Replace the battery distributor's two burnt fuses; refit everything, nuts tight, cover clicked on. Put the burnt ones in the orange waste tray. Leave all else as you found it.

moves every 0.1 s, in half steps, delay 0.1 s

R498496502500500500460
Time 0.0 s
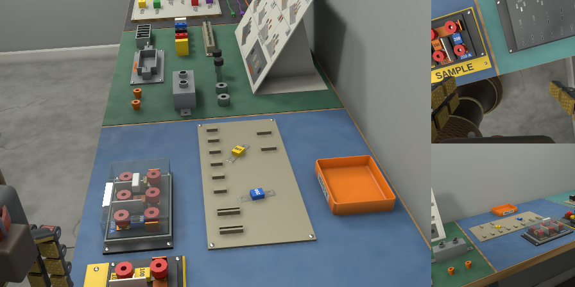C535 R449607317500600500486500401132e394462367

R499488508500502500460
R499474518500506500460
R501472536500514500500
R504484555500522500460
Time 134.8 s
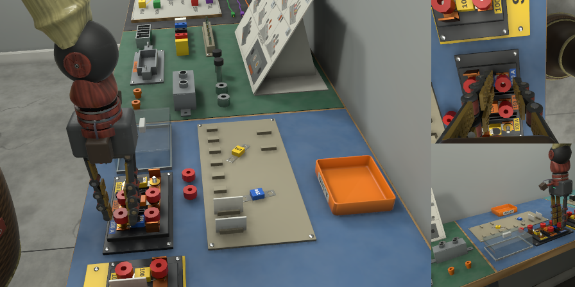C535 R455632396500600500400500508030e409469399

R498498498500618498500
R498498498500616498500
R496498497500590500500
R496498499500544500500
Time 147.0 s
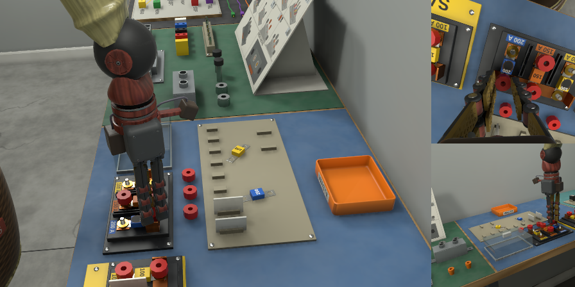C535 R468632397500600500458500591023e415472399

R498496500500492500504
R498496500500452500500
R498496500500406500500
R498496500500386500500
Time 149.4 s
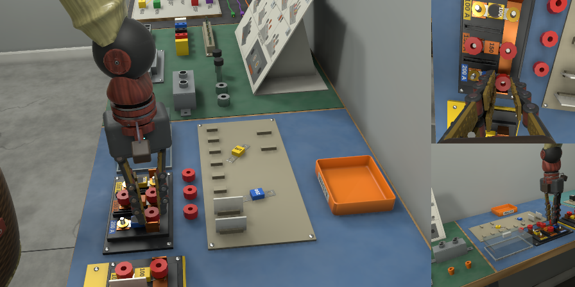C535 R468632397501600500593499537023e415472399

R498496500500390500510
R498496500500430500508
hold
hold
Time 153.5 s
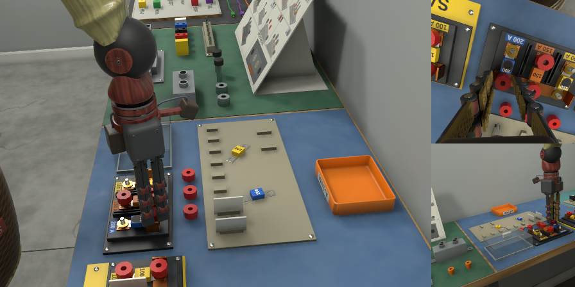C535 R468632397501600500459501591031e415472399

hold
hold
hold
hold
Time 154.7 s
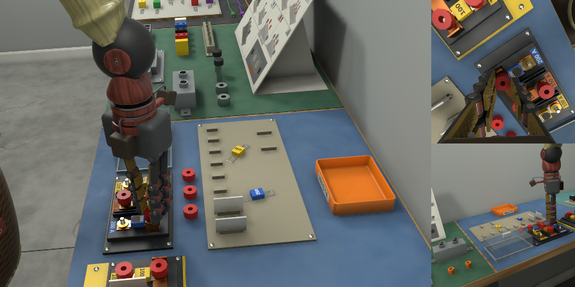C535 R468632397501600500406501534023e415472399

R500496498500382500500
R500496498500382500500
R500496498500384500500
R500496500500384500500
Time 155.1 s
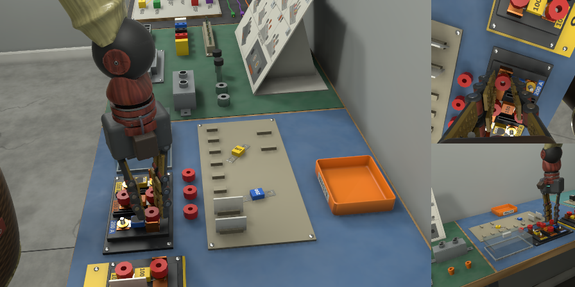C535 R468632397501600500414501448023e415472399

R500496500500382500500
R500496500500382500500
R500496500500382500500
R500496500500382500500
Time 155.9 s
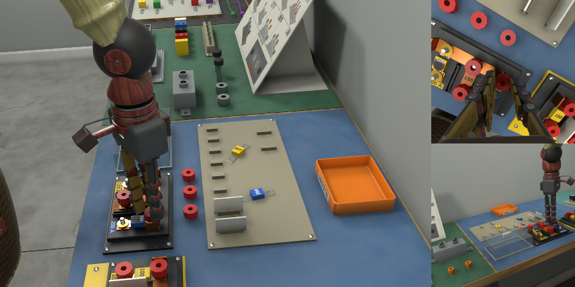C535 R468632396500600500567500426023e415472399

R498496500500382500500
R498496500500382500500
R498496500500382500500
R498496500500382500500
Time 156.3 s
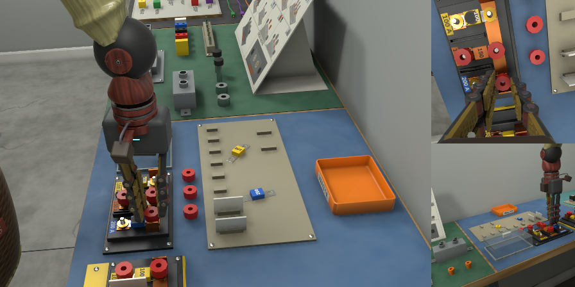C535 R468632397500600500600500505023e415472399

R498496500500382500500
R498496500500392500510
R498496500500432500508
hold
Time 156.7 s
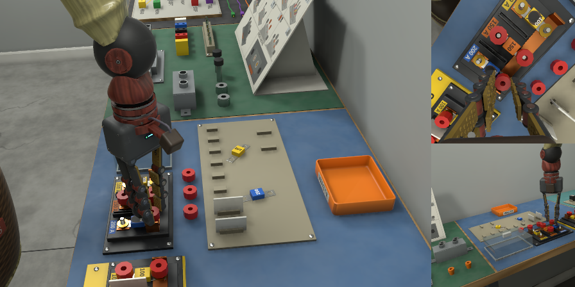C535 R468632397500600500561500579023e415472399

R498496500500496500500
hold
hold
R496496497500508500500
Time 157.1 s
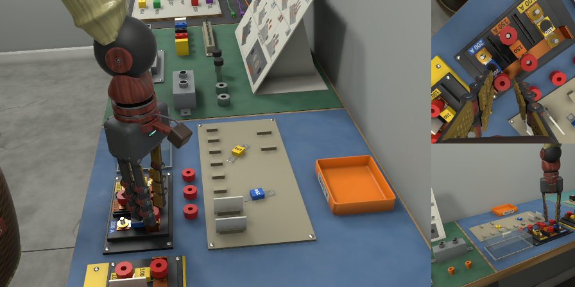C535 R468632397500600500552500585031e415472399

R496496497500550500500
R498496498500594500500
R498496498500614500500
R498496498500616500500
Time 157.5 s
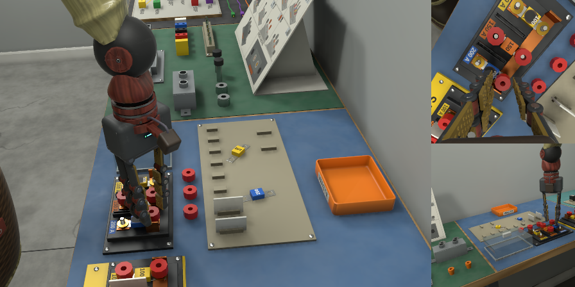C535 R468632397500600500579500561031e415472399

R498498498500616498500
R498498500500618498500
R496496499500618500500
R496496497500618500500
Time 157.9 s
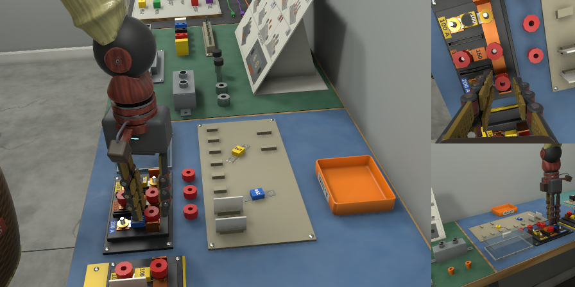C535 R468632397501600500597499478031e415472399

R498498498500616500500
R498498498502616500500
R498496500500618500500
R498496500500618500500
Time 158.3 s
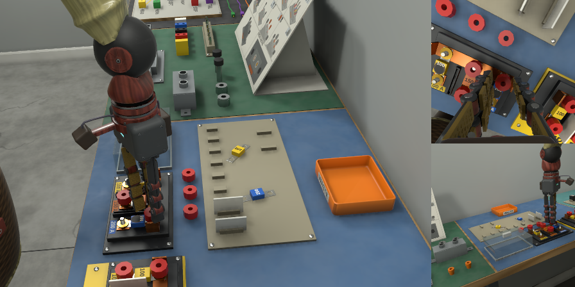C535 R468632397500600500545500411031e415472399

R496498499500616500500
R496498497500616500500
R498496498500618500500
R498496498500618498500
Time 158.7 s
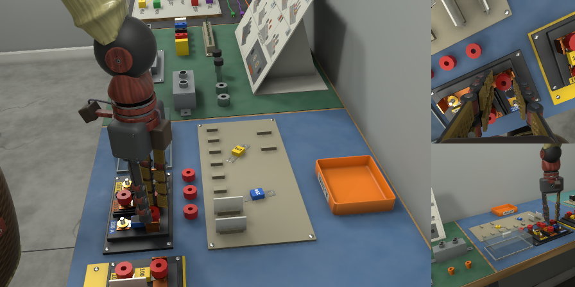C535 R468632397500600500460500409031e415472399

R498498498500618498500
R496498499500616500500
R498496500500616500500
R498496498500618500500
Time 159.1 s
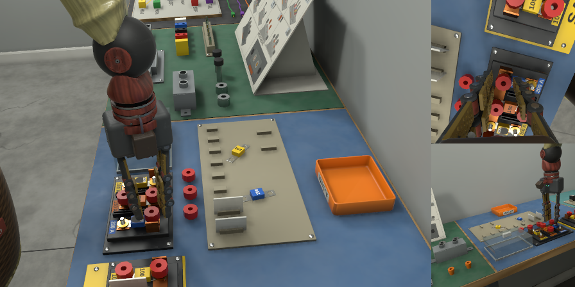C535 R468632397500600500404500474031e415472399

R498498498500618500500
R498498500500616498500
R496498499500616498500
R496498499500610500500
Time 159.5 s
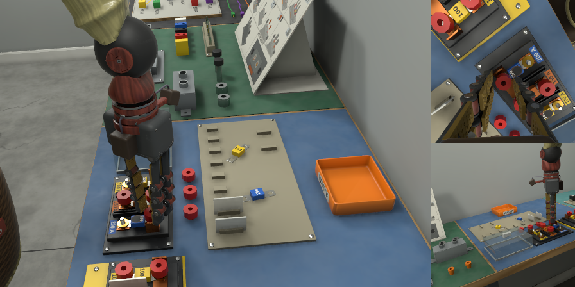C535 R468632397500600500418500558031e415472399

R498498498500568500500
R500498498500524500500
hold
hold
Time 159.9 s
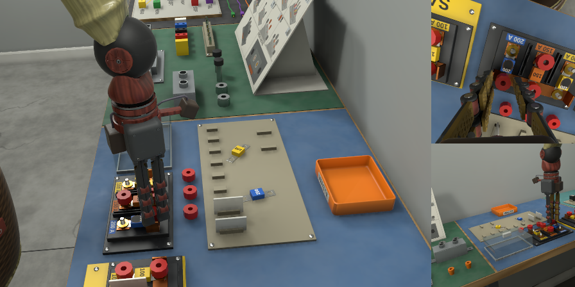C535 R468632397500600500459500591031e415472399

R496496499500500498488
hold
hold
hold
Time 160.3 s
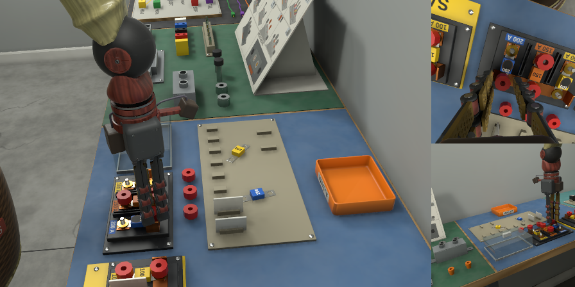C535 R468632397501600500459501591030e414472399

hold
hold
R498496498500492500500
R498496498500450500495
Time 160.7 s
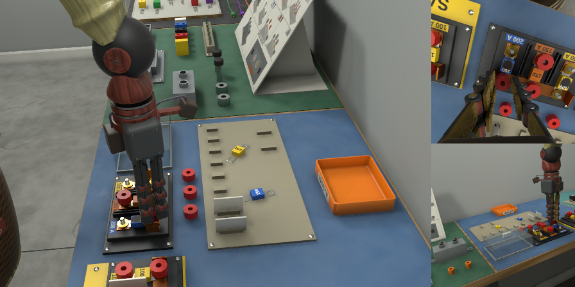C535 R468632397501600500459501591023e414472399

R498496498500406500500
R498496498500386500500
R498496498500384500500
R498496500500384500500
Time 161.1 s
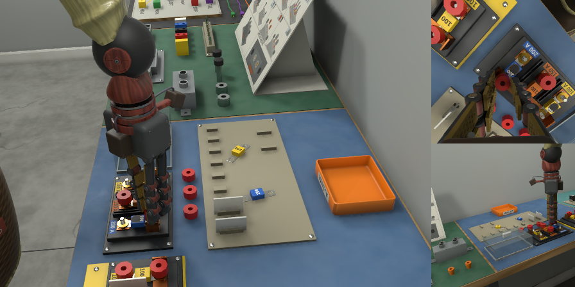C535 R468632397501600500415501553023e414472399

R498496500500382500500
R498496500500382500500
R498496500500384500500
R498496500500382500500
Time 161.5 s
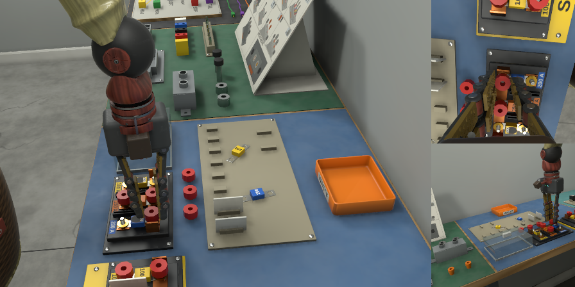C535 R468632397501600500405501469023e414472399

R498496500500382500500
R498496500500382500500
R498496500500384500500
R498496500500384500500
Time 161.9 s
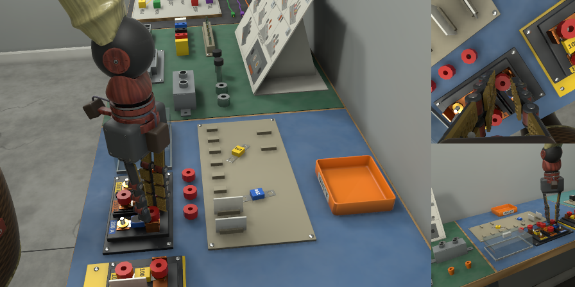C535 R468632396501600500464500407023e414472399

R498496500500382500500
R498496502500382500500
R498496502500382500500
R496496501500382500500
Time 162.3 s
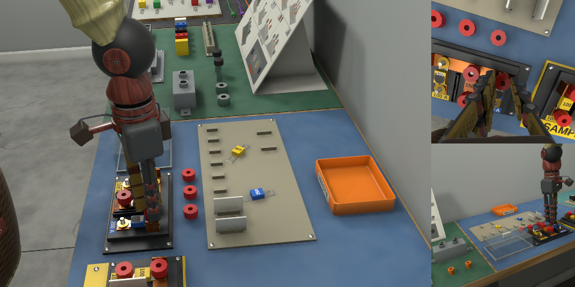C535 R468632396501600500549500413023e414472399

R496496501500384500500
R496496499500384500500
R496496499500382500500
R496496499500382500500
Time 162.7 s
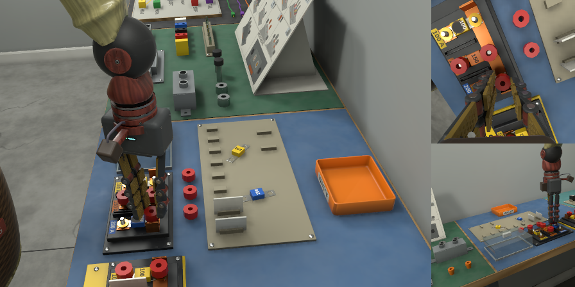C535 R468632396500600500598500483023e414472399

R496496499500382500500
R496496499500382500500
R496496499500392500510
R496496499500432500508
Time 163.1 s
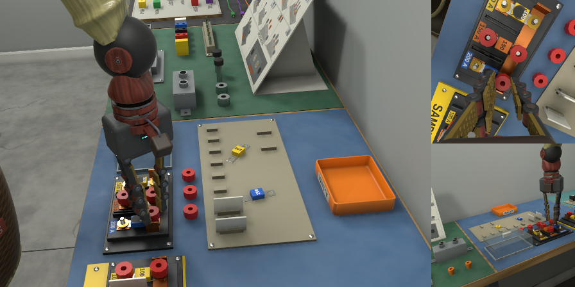C535 R468632397500600500575500566023e414472399

hold
hold
hold
hold
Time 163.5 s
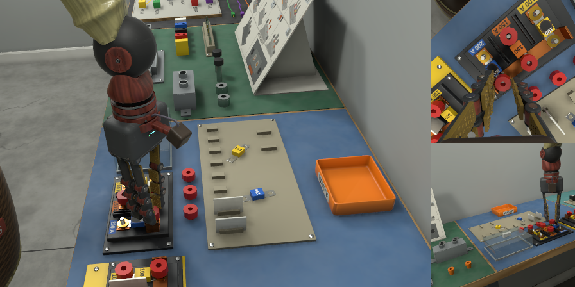C535 R468632397500600500553500585030e414472399

R498498498500508500500
R498498498500548500500
R498496498500592498500
R498496498500614498500
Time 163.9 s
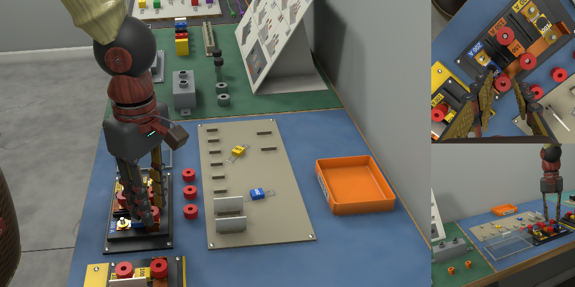C535 R468632397500600500565500576031e414472399

R496496499500618500500
R498496500500616500500
R498496498500616500500
R498496498500618500500
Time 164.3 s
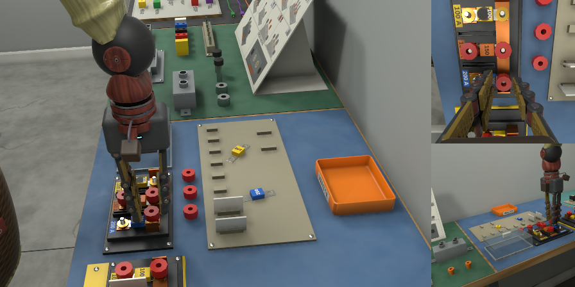C535 R468631397500600500600500500031e414472399

R498498498500618500500
R498498500500616500500
R496498499502616500500
R498496498500618498500
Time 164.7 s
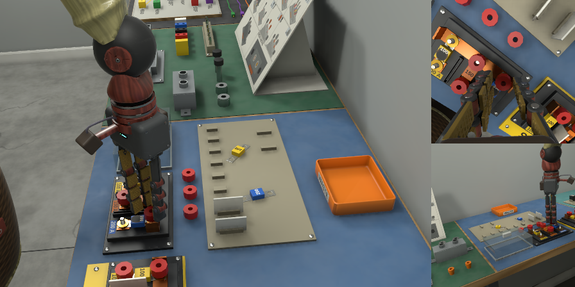C535 R468631397500600500563500423031e414472399

R498496498500618500500
R498496500500618500500
R498498498500618500500
R496498497500616500500
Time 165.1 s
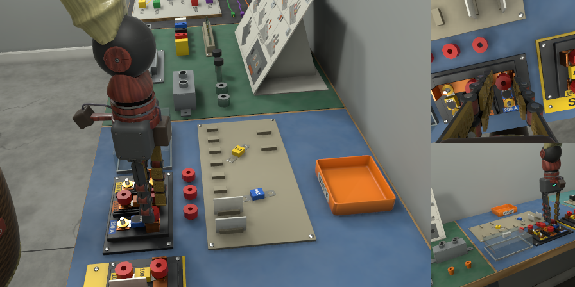C535 R468631397500600500480500402031e414472399

R496498497500616500500
R498496500500616500500
R498496500500618498500
R498498500500618498500
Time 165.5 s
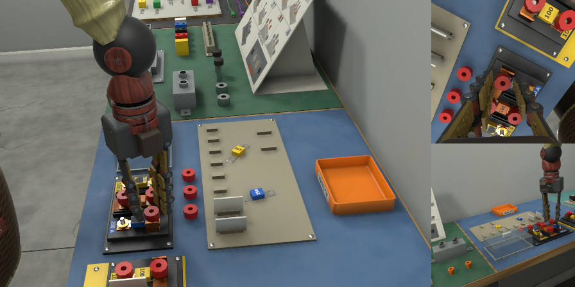C535 R468632397500600500412500453031e414472399

R496498497502616500500
R498498498502616500500
R498498498500618500500
R498498500500618500500
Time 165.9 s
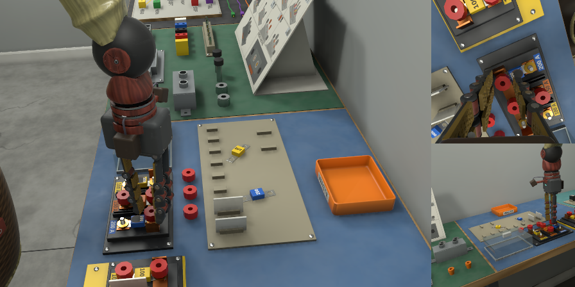C535 R468632397500600501408500538031e414472399

R498498500500608500500
R498498498500568500500
hold
hold
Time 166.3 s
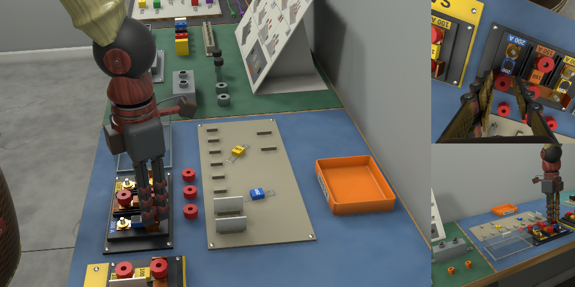C535 R468632397500600500457500590031e415472399

R496496499500500500500
hold
hold
R498498498500500500488
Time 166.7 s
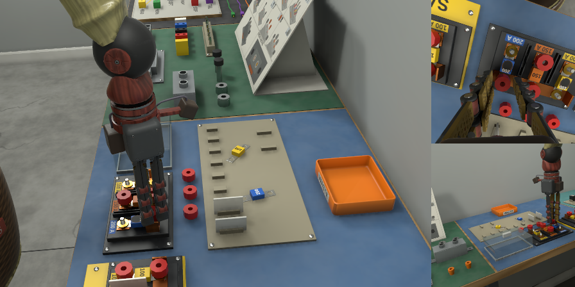C535 R468632397500600500459500591031e414472399

hold
hold
hold
hold
hold
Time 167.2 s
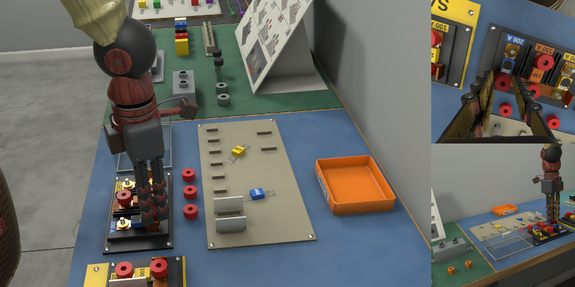C535 R468632397500600500459500591027e415472399

hold
hold
R498496498500492498495
R498496498500450498500
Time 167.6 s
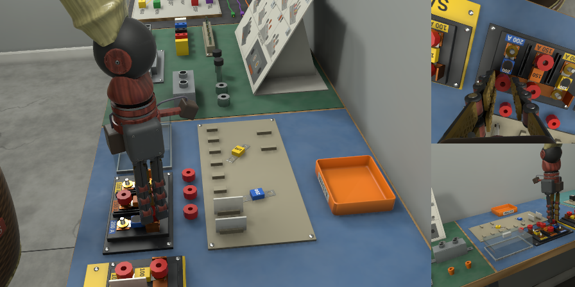C535 R468632397500600500459500591023e415472399

R498496498500406500500
R498496498500386500500
R498496498500384500500
R498496498500384500500
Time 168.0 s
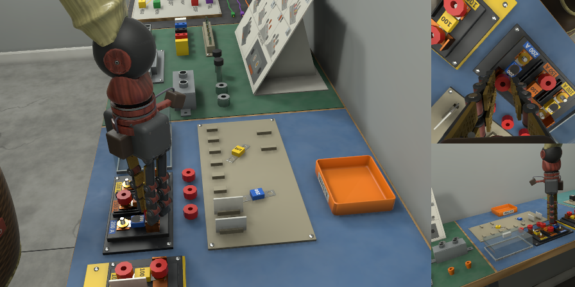C535 R468632397500600500415500553023e414472399

R498496498500382498500
R498496498500382498500
R500496500500384500500
R500496500500384500500
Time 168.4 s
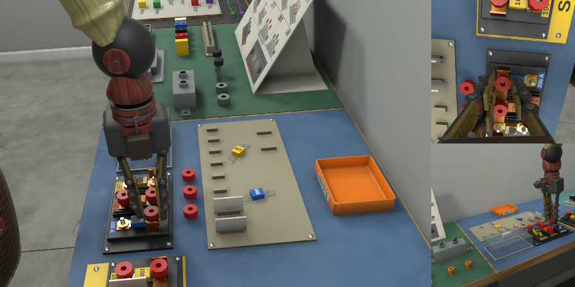C535 R468632396500600500405500468023e414472399

R498496500500382500500
R498496500500382500500
R498496500500382500500
R498496500500382500500
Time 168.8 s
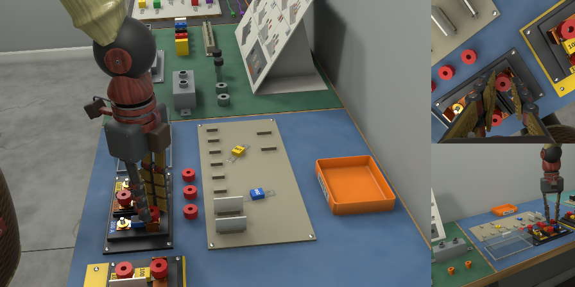C535 R468632396500600500464500407023e414472399

R498496500500384500500
R498496500500384500500
R498496500500382500500
R498496500500382500500
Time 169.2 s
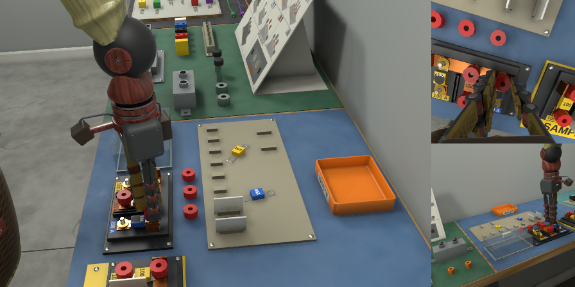C535 R468632396500600500549500413023e414472399

R496496499500382500500
R496496499500382500500
R496496499500384500500
R496496499500384500500
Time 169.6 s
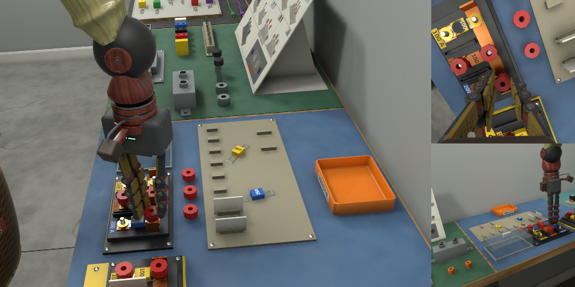C535 R468632397501600500599499483023e414472399

R496496499500382500500
R496496499500382500500
R496496497500390500510
R498496498500432500508
